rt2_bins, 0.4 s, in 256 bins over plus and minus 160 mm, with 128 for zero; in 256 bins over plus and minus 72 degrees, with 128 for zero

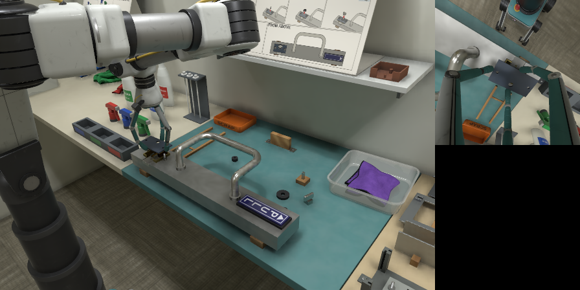R 407 39 113, 1 0 -100, 3 100 0, 67, tips 0 -43 199, 33 20 201, -33 20 201. Base. Camera -146 -763 672, 61 59 -52, 66 -75 -8

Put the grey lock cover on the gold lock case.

0 128 128 126 128 129 128 179 128 128 128 128 128 128 128 128 128 128 128 128
